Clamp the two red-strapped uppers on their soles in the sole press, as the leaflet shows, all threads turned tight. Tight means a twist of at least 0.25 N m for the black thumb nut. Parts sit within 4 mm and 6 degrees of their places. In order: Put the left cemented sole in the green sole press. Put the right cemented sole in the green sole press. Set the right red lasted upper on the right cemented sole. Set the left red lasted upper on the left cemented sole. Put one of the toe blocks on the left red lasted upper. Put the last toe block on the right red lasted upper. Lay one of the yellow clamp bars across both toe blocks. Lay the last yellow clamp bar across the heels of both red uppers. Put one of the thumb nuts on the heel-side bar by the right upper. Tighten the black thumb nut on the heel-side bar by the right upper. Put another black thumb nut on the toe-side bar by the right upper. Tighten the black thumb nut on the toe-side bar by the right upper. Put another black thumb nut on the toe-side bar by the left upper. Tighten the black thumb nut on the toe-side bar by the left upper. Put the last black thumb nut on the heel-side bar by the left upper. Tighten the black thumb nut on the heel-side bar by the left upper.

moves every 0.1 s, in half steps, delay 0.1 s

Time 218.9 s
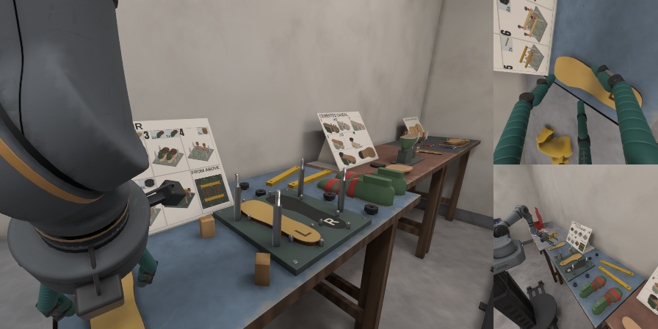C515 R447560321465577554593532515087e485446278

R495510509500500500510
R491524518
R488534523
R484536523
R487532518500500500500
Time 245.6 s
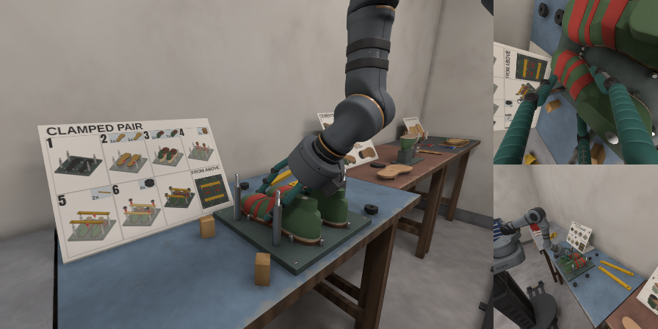C515 R517561384457577548590531532084e548445347

hold
hold
R498484499
R498466499
R501442498
R500422496499498502500
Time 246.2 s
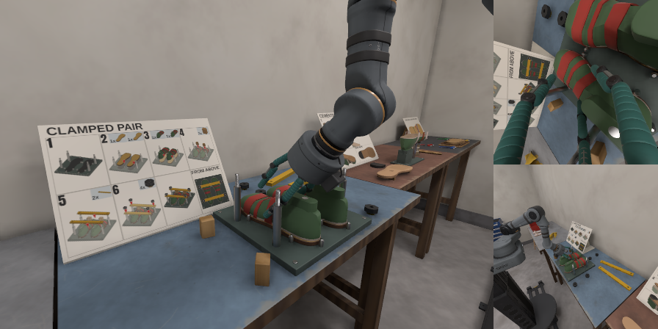C515 R516556384457577548590531532084e548438345

R499408486498494499500
R496402472497488498500
R494410449497478498500e506412429
R491424431498470496500e506430422
R490444417498466496500e507450424
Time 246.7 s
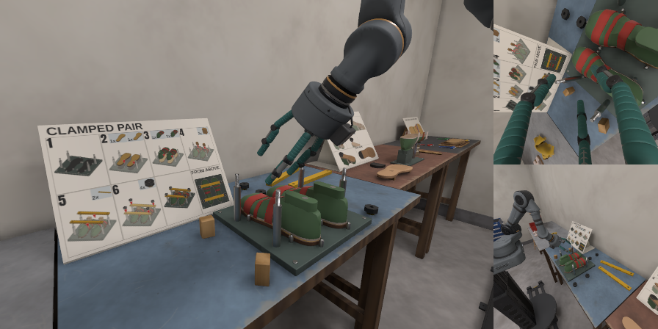C515 R515531375453578541586529542084e548415328

R491466412495464497500e508466437
R490488409495462497500e510488452
R490506409497462498500e511502474
R491528408496462500500
R491546412496462502500
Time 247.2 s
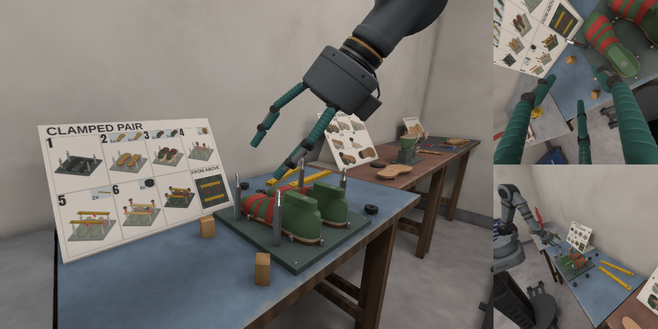C515 R513526351445580522568528568084e551412317

R492570429497468501500
R494586445497478501500
R497590467499488502500
R500586488500496500500
R501566498
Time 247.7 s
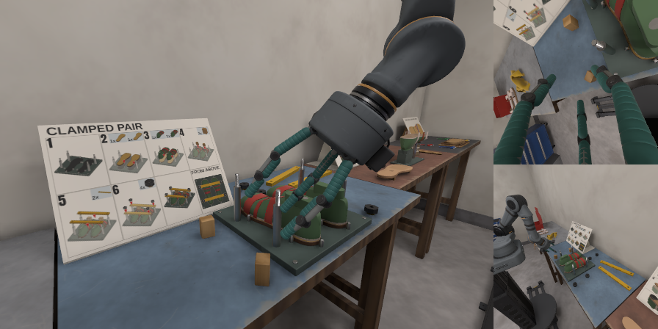C515 R511547337440579508551530580084e555432329

R501542498
R503520499
hold
R499500502
hold
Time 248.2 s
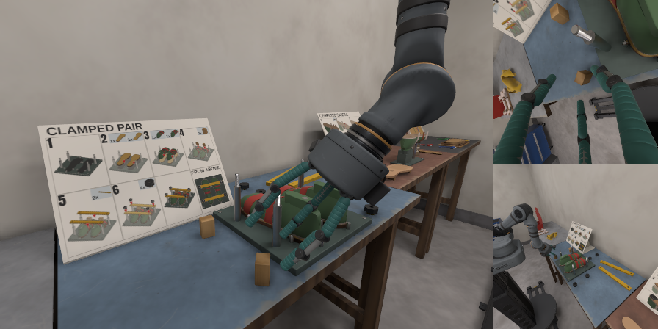C515 R511555336440580509552530580084e555437330

R500500500
hold
hold
hold
R493510500500500500474
R487520502
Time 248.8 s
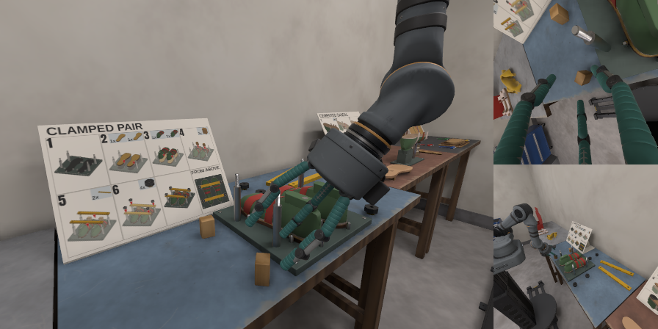C515 R511556337440580509552530580084e554438331

R480530502
R476538501
R476538501
R479534504
R485526502
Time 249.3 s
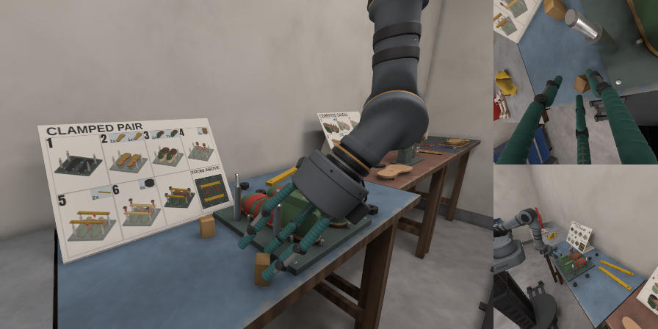C515 R505565337440580508552530580058e549447333

R490516501
R494508501
hold
hold
hold
R500498500500500500468
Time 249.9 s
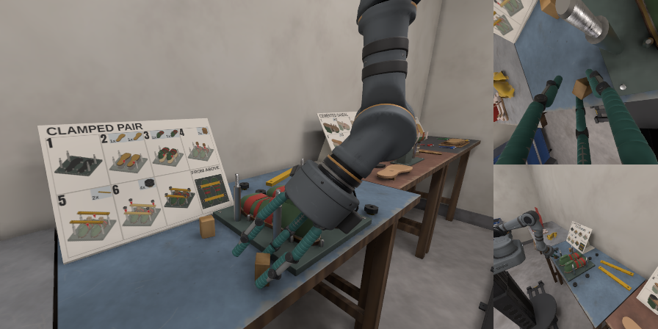C515 R503568337440580509552530580058e547450333

hold
R500500500
hold
hold
hold
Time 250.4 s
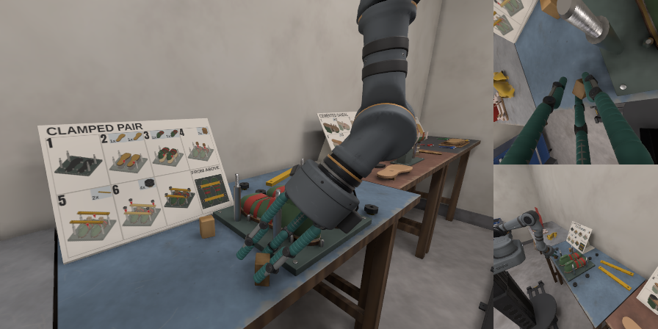C515 R503567337440580509552530580038e547450333

hold
hold
hold
hold
R500492500
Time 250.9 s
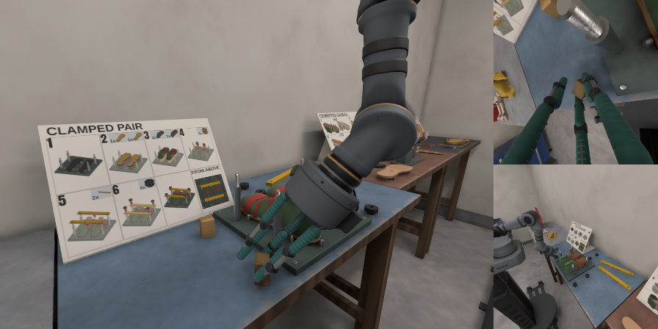C515 R503567337440580509552530580037e547450333

R500478500
R501458498
R500436500
R500416504
R499406509499502502500
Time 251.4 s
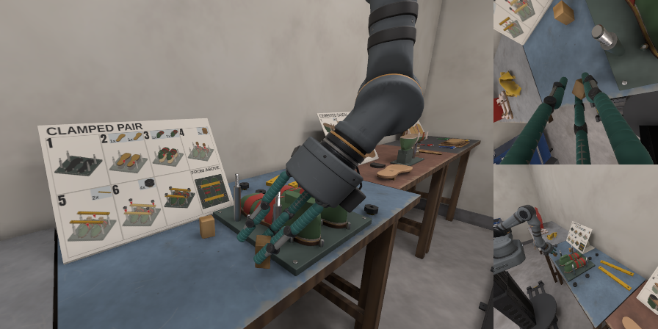C515 R503553338441580509552529580036e547435329

R501404522499508502500
R500406538499512502500
R501416557497518501500
R501430575499526502500
R501446590499532502500
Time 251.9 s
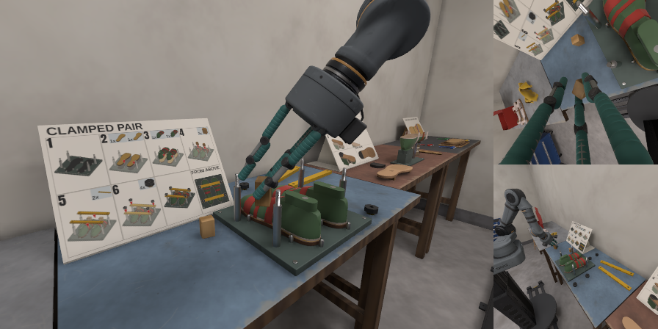C515 R504530350443580518564530571036e545414320

R502458597500534500500
R502474600502534501500
R504488601502536501500
R504504601502536501500
R505518599503536499500
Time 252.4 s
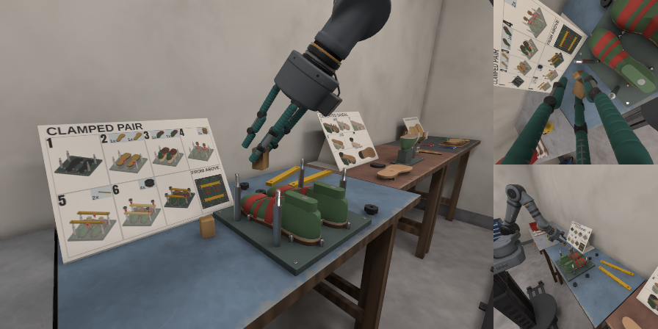C515 R505524377451580534583531547036e541413324

R504536594503536499500
R503552586503534499500
R504564570503526499500
R503570549503518499500
R504566528503512499500
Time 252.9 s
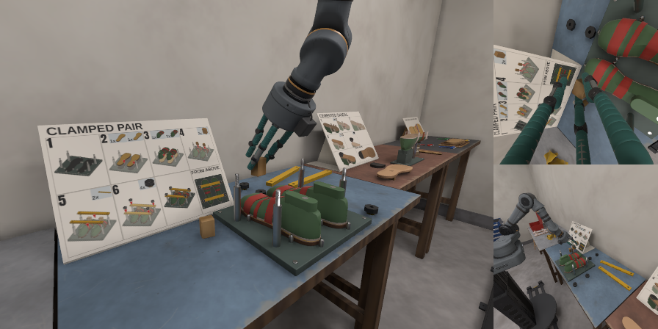C515 R506539398462580546592530524036e537428336

R503550511
R501530503
hold
R501504498
hold
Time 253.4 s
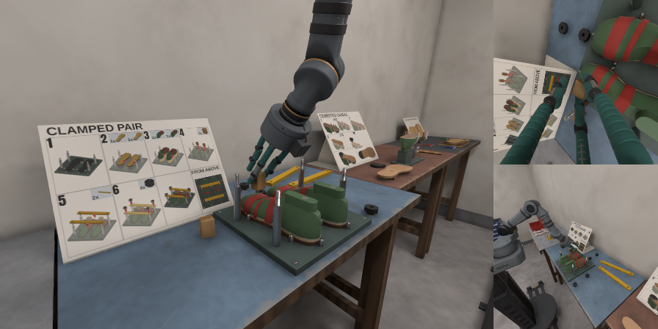C515 R506546399463580548593530522036e536435337

hold
hold
R499508497499502502500
R499516497497504501500
R501520498
R500522500
